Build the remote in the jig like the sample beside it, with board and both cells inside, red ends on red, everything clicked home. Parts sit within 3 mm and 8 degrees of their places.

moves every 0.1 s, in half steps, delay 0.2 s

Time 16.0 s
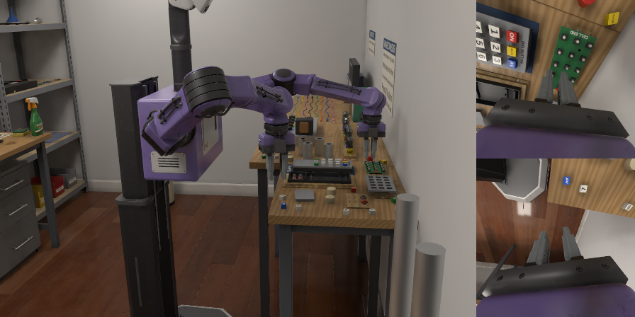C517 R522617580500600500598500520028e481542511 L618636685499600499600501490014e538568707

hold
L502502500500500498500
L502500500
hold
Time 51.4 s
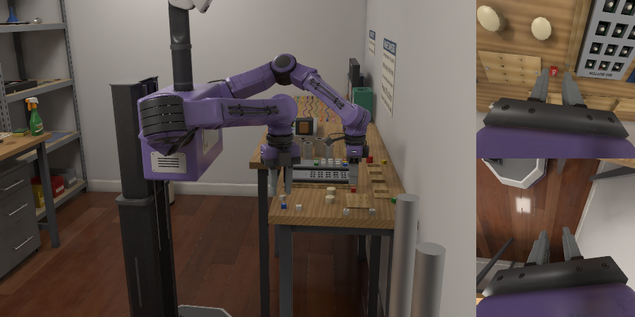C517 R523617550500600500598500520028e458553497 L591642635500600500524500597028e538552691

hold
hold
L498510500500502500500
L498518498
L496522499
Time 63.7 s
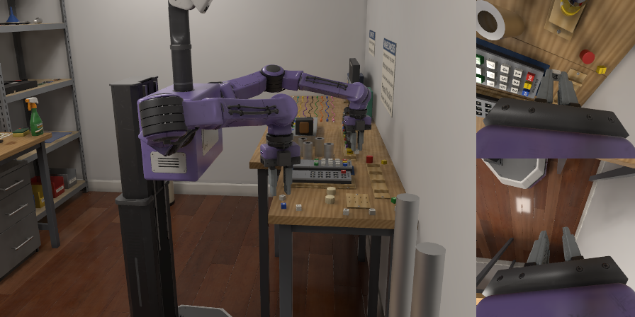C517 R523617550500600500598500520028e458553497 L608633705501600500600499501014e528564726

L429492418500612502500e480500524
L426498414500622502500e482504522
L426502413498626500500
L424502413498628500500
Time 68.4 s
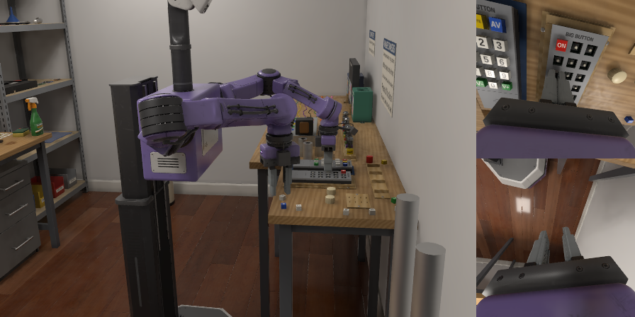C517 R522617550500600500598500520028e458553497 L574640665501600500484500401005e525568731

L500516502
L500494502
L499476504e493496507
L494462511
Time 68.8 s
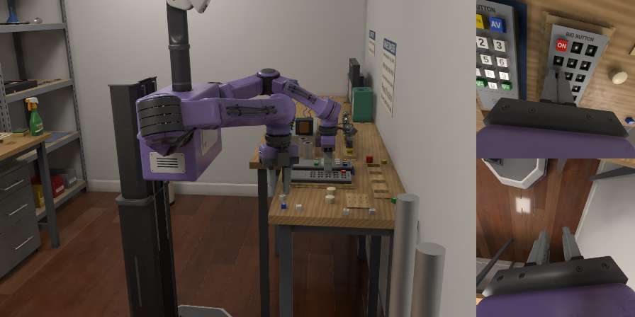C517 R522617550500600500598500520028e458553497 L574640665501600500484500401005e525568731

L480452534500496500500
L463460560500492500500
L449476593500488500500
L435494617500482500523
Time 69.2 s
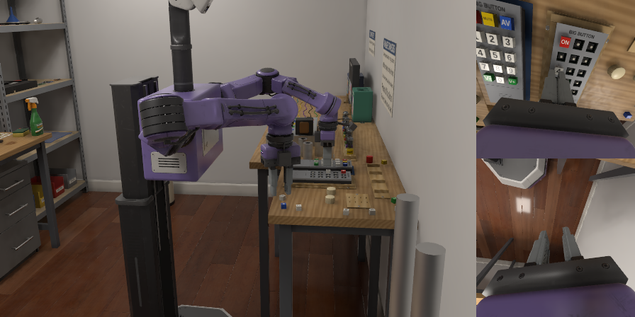C517 R523617550500600500598500520028e458553497 L573635668500600500484500401005e523567733

L426504633500478500500
L421508638500474500500
L419512640500472502500
L419512640502470502500
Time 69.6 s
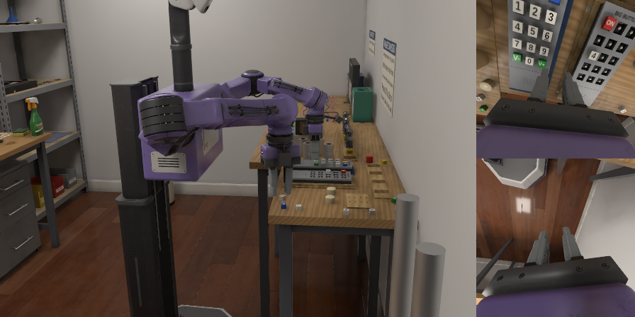C517 R523617550500600500598500520028e458553497 L563634686501600500494500400028e509570746

L420514642502470502500
L420514642502470502500e343570522
L418514642500472502500e342564506
L420516642500474502500e352554492
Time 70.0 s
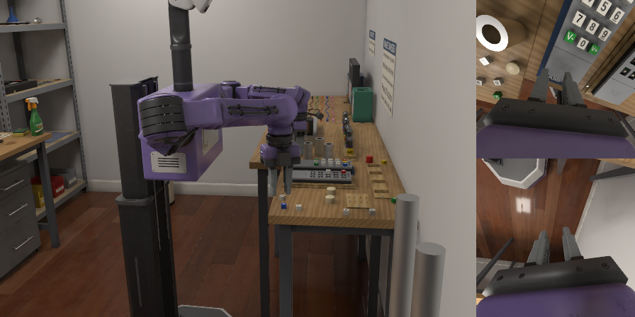C517 R523617550500600500598500520028e458553497 L550635707501600500510499400028e485580756

L422520633502478502500
L432526621502482502500
L448532590502488502500
L467536559
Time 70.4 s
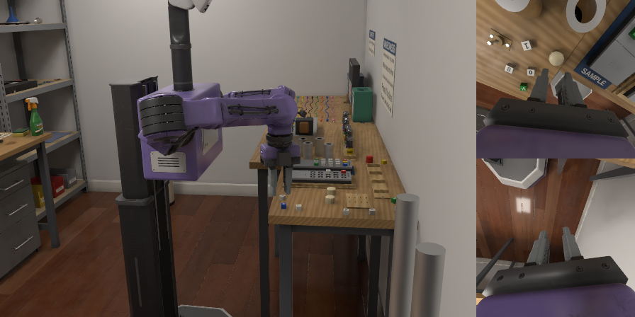C517 R523617550500600500598500520028e458553497 L538638728501600499523499403028e461590756

L481530530
L492518514
hold
hold
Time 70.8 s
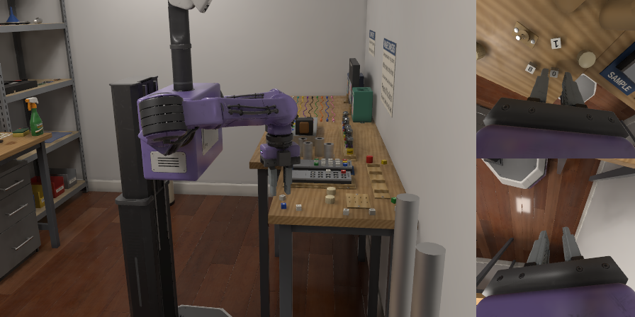C517 R523617550500600500598500520028e458553497 L533643738500600500527500404028e450594753

hold
L500484500
L500468500
L498468498
L496484499
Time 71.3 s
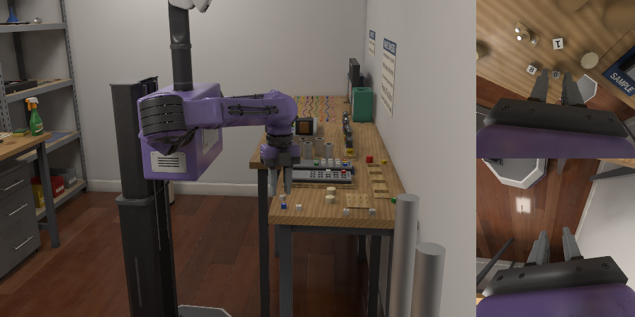C517 R523617550500600500598500520028e458553497 L532643738500600500527500404028e450595753

L496510499
L498528498
L500528498
L500518500
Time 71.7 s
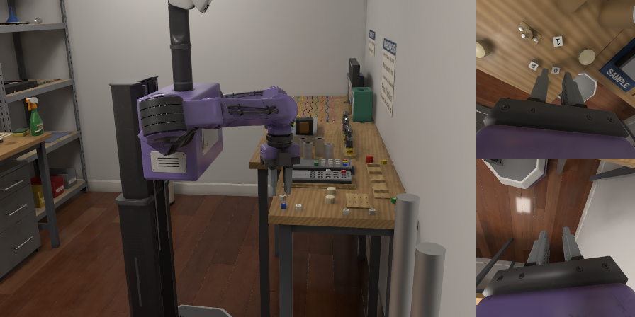C517 R523617550500600500598500520028e458553497 L532640738500600500527500404028e450594753

hold
hold
hold
L500510500
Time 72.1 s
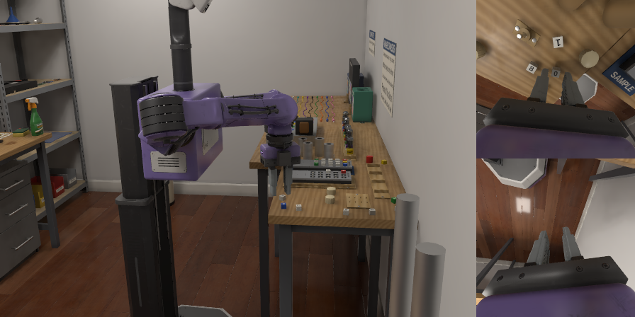C517 R523617550500600500598500520028e458553497 L532643738500600500527500404028e450594753

L500518498
L500520498
L500518498
hold
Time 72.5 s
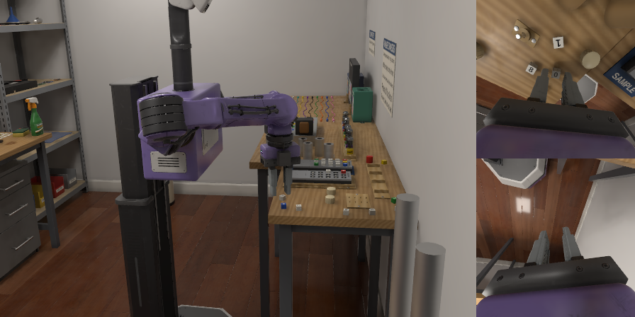C517 R523617550500600500598500520028e458553497 L532645738500600500527500404028e449595753

L500506500500500500472
hold
hold
hold
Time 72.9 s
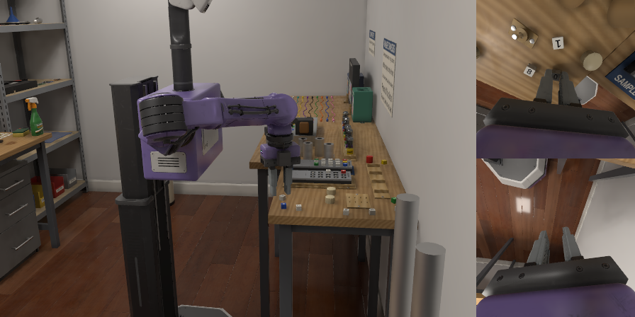C517 R523617550500600500598500520028e458553497 L532646738500600500527500404015e449595752

L500498500
L500484498
L503466493500498500500
L509450474500484500500
L517442452500464500500
L529450419500434500500
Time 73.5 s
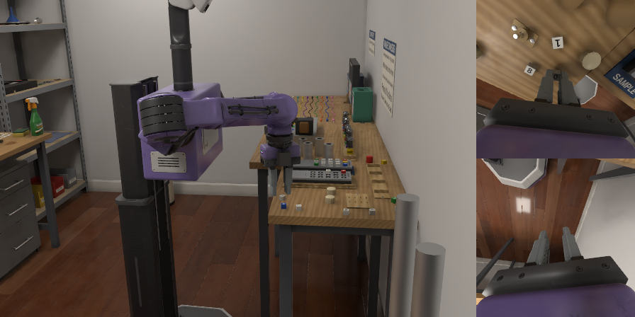C517 R523617550500600500598500520028e458553497 L532645738500600500527500404014e449595753

L537462395500408500500
L542474382500388500500
L542484380500376500500
L540488382498372500500
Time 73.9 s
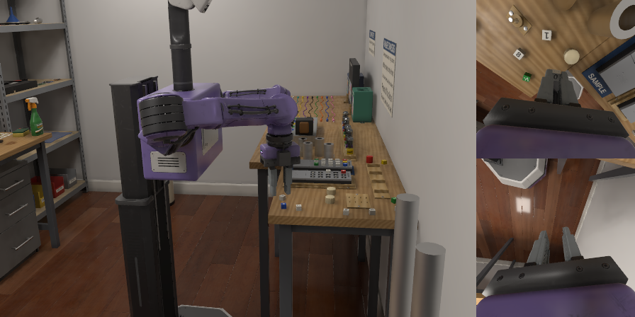C517 R523617550500600500598500520028e458553497 L536637728500600501553500415014e457588756

L537490387498368498500
L538490391498368498500
L536492393500368498500
L536492393500368500500
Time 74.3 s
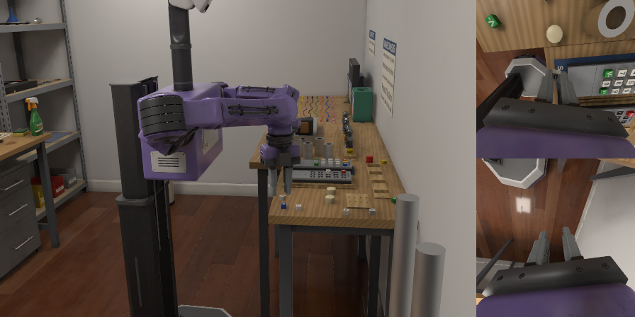C517 R523617550500600500598500520028e458553497 L542634709500600501594500466014e474581758

L536492393500368500500
L537490389498366498500
L541490384498366498500
L543492376498370498500
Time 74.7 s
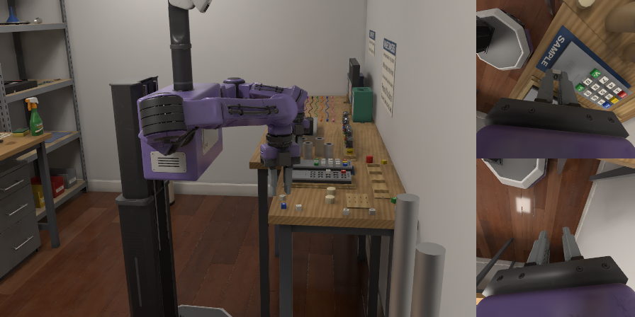C517 R523617550500600500598500520028e458553497 L548633693500600501593500536014e492577754

L544496371500378498500
L540510382500400498500e603474421
L534522404500426498500e580490431
L521534439498456498500e548502456
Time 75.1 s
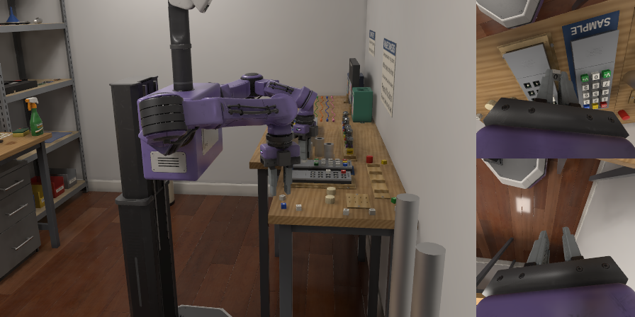C517 R523617550500600500598500520028e458553497 L555632674500600500548500588014e511572745

L512534467e527506472
L504526489e509506492
hold
hold
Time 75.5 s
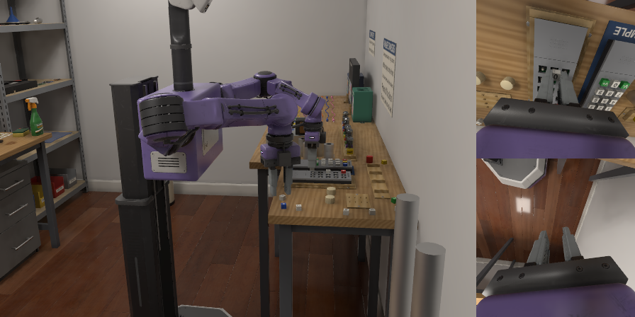C517 R523617550500600500598500520028e458553497 L559636661500600500518500598014e522570736

hold
hold
L502502500
L502504502
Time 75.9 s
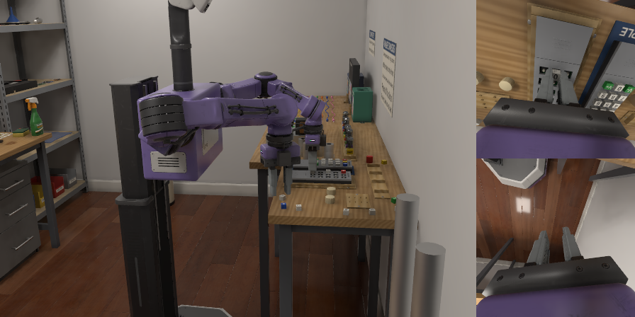C517 R523617550500600500598500520028e458553497 L559638661500600500517500599014e522571735

L502508500
L502512500
L500512500
hold
L500504500
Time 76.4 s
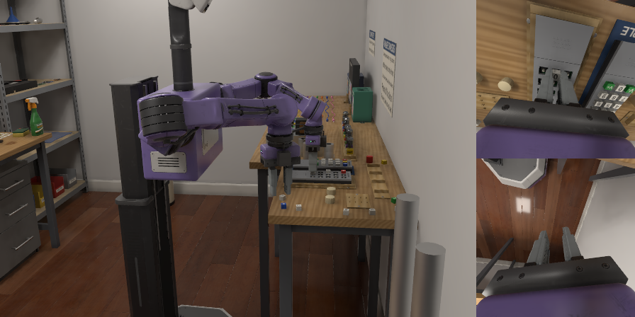C517 R523617550500600500598500520028e458553497 L560639661500600500517500599014e522571735

L500502500
hold
hold
L500496500
L500490500
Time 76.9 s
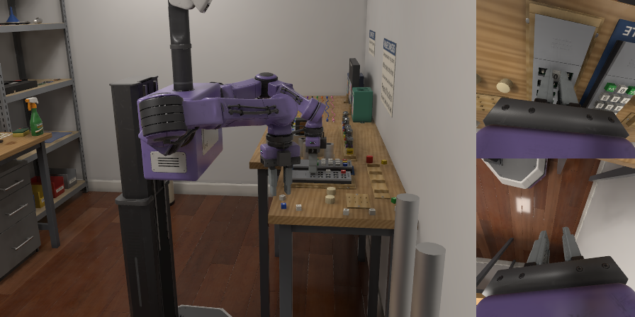C517 R523617550500600500598500520028e458553497 L560640661500600500517500599014e522572735

L500486500
L500484500500506500500
L500488500500538500500
L500492500500576500500e500510500
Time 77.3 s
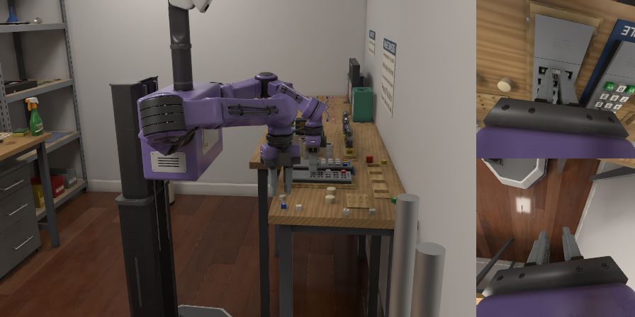C517 R523617550500600500598500520028e458553497 L560639661500600500517500599014e522571735

L500494500500606500500e498514502
L498496500500620502500
L498496500500626500500
L498498500502628500500e500518502
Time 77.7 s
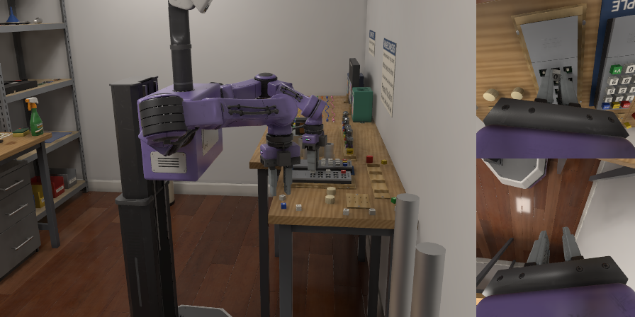C517 R523617550500600500598500520028e458553497 L560637661500600500553500585014e522572735

L500500500502628500500
L500500500500628500500
L500500500500630500500
L500502500500630500500e500520502
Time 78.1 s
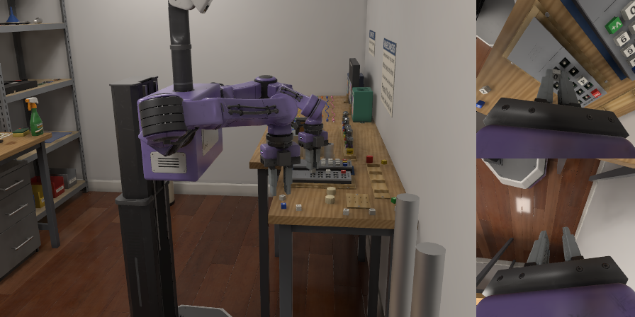C517 R523617550500600500598500520028e458553497 L560637661500600500595500532014e522574736

L500500500500630500500
L498502502500630500500
L500502502500628500500
L500502500500628500500e498518500
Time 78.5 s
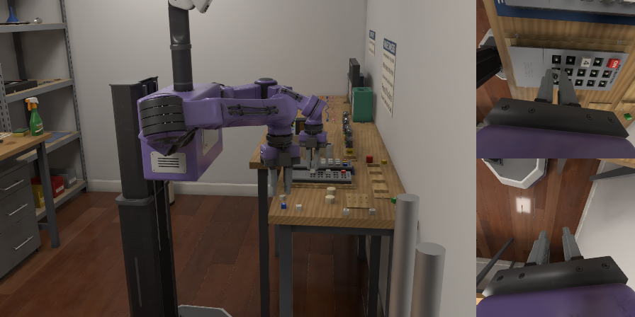C517 R523617550500600500598500520028e458553497 L560637661500600500593500463014e522577736

L500502500500628500500
L500502498500630500500
L500502500500630500500e500516500
L500502500500622500500
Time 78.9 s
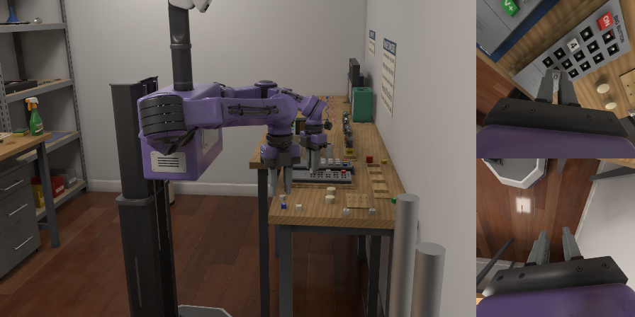C517 R523617550500600500598500520028e458553497 L560637661500600500548500412014e522579736

L500500500500590500500
L500500500500552500500
hold
hold
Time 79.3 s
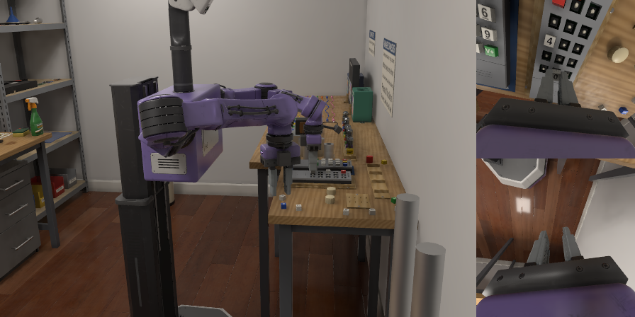C517 R523617550500600500598500520028e458554497 L560638661500600500489500401014e522581736

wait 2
L500502500
L500504500
L500508500
L500512500
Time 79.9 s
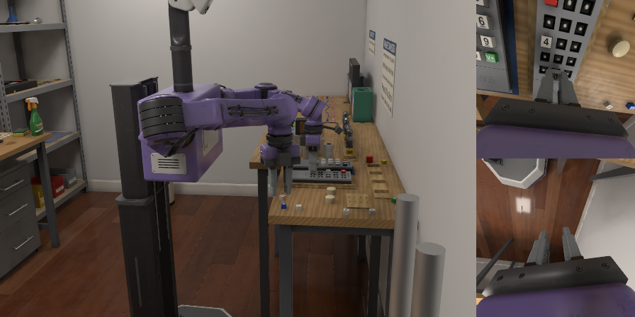C517 R523617550500600500598500520028e458554497 L560638661500600500484500401014e522581736

L498512500
hold
L498504500
L500502500
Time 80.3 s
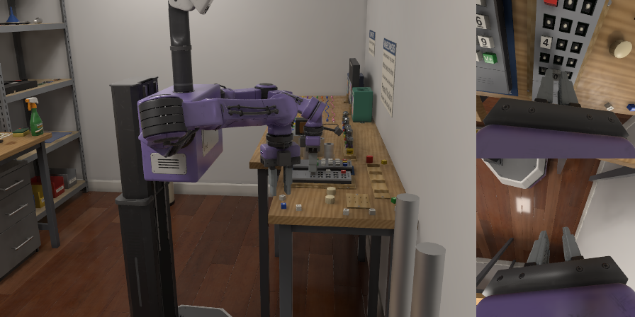C517 R523617550500600500598500520028e458554497 L560639661500600500484500401014e522582736

hold
hold
hold
R495500485 L500500500500500500510
R490500467 L500498500500500500505
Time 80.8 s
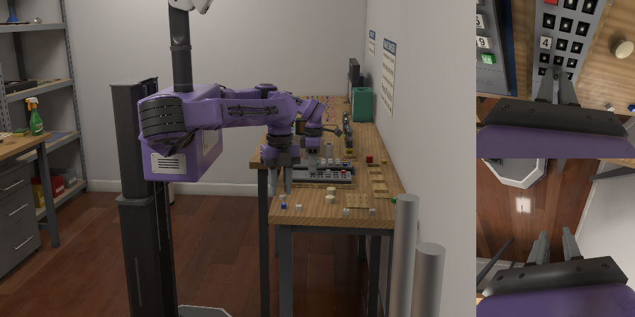C517 R523617550500600500598500520028e458554497 L560640661500600500484500401014e522582736

R483500442 L500494500
R478498427 L500490500
R478500429 L500490500
R480500441 L500494500500500500488
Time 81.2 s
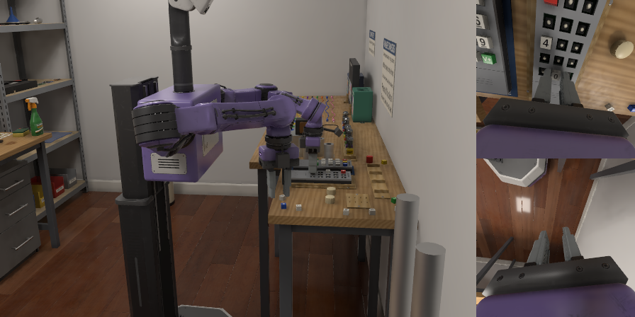C517 R521617544500600500598500520028e455556495 L560639661500600500484500401019e522582736

R487500464
R494500481
L500510502
L500522500e498516500
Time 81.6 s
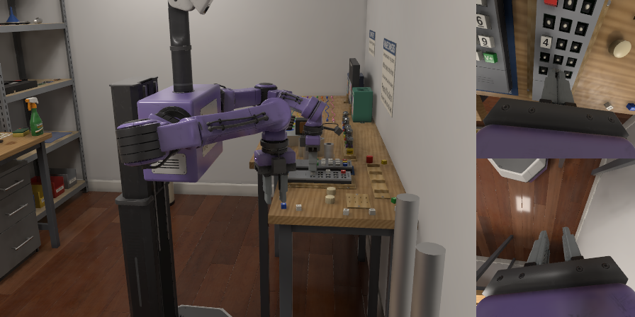C517 R518617535500600501598500520028e446565493 L560638661500600500484500401005e522582736

L500532500
L500534500
L498536500
L500532500
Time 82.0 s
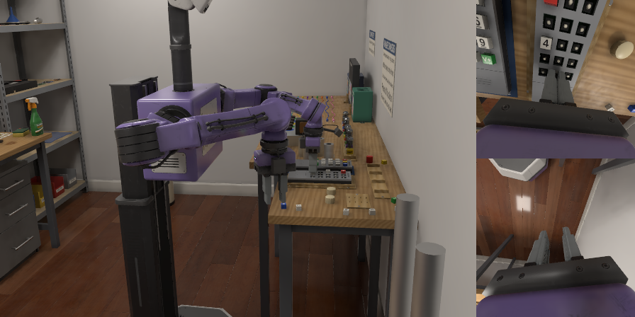C517 R518617535500600500598500520028e446565492 L560640661500600500484500401005e522583736

L500514500
L500494500
L497476496
L494462489500498502500
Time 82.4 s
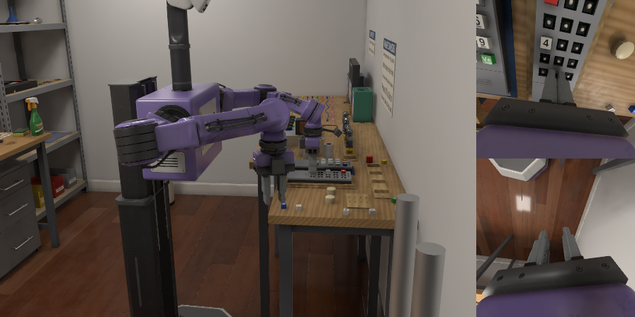C517 R518617535500600500598500520028e446565492 L560640661501600500484501401005e522583736

L484454469500486500500
L469460445500468500500
L453478413500440500500e543484449
L442494391500414500523e554482432
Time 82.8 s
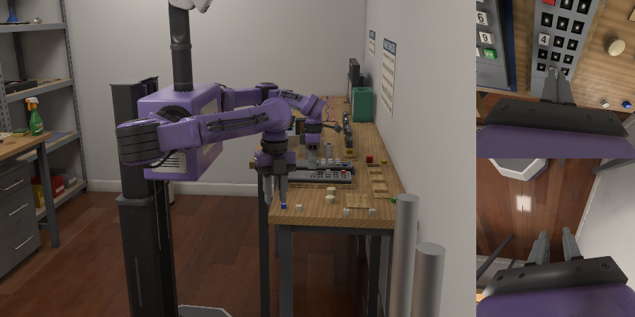C517 R518617535500600500598500520028e446565492 L558635659500600500487500401005e523581735

L433506376500392500500e560480411
L433510375500380500500e559470403
L431512375500372500500e555464394
L433514376500370500500e549464385
